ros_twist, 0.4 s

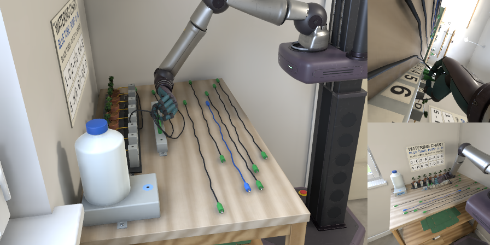R 650 145 915, 65 68 -35, -71 70 6, 1, tips 17 35 106, 18 57 108, 7 45 62, -10 43 56, -22 42 51. Base. Camera 682 1354 1493, -9 -89 -44, -99 13 -5

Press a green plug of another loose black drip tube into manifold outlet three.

twist: {linear: {x: 0.008, y: -0.010, z: -0.027}, angular: {x: -0.06, y: 0.00, z: -0.20}}
gripper: {position: 0.000}
thumb: {thumb_x: 0.004, thumb_y: 0.021, thumb_z: -0.019}
index: {index_x: 0.005, index_y: -0.020, index_z: -0.020}
middle: {middle_x: 0.000, middle_y: 0.000, middle_z: 0.000}
ring: {ring_x: 0.000, ring_y: 0.000, ring_z: 0.000}
little: {little_x: 0.000, little_y: 0.000, little_z: 0.000}
cmd_vel: {linear: {x: 0.000, y: 0.001}, angular: {z: 0.002}}
